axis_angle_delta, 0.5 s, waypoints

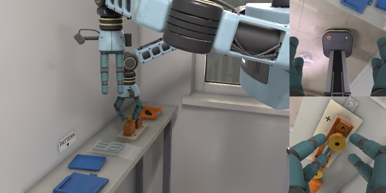R 427 -484 86, 0 0 -100, 99 13 0, 34, tips 19 -25 131, 19 25 131, -19 25 131, -19 -25 131. L 484 1 360, 0 0 -100, 0 -100 0, 112, tips 19 66 131, 19 -66 131, -19 -66 131, -19 66 131. Base. Camera 478 938 618, -8 -95 -30, -100 8 1

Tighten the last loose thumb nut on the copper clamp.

right position: 1.6 1.4 0.1; rotation: 0.00 -0.01 1.00 78.0; gripper: 3.4; thumb: 0.0 0.1 0.0; index: 0.0 0.1 0.0; middle: 0.0 0.0 0.0; ring: 0.0 0.0 0.0
left position: 0.0 0.0 0.0; rotation: -0.70 0.71 -0.04 0.1
base: 0.0 0.0 0.0
